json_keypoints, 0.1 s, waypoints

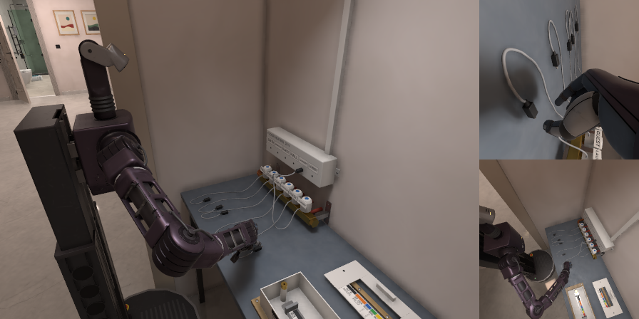R 444 -231 53, 64 6 -77, -9 100 0, 15, tips 13 20 104, 13 58 105, 6 36 62, -9 34 55, -18 33 50. Base. Camera 85 -904 746, 37 82 -44, 91 -42 -2
{"arm": {"points": [367.0, -237.4, 145.3, 445.4, -247.9, 53.4, 442.4, -213.1, 53.5], "thumb": [12.9, 19.9, 104.3], "index": [12.8, 58.5, 105.0], "middle": [5.6, 36.4, 62.2], "ring": [-8.6, 33.6, 55.2], "little": [-18.1, 33.0, 50.0]}, "base": [0.0, 0.0, 0.000]}

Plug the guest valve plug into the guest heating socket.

{"arm": {"points": [368.2, -235.4, 132.1, 446.5, -246.9, 40.2, 443.7, -212.1, 40.1], "thumb": [13.0, 19.9, 104.4], "index": [12.8, 58.6, 105.0], "middle": [5.6, 36.1, 61.0], "ring": [-7.9, 33.2, 54.2], "little": [-17.8, 33.0, 50.2]}, "base": [-0.3, 0.1, 0.000]}
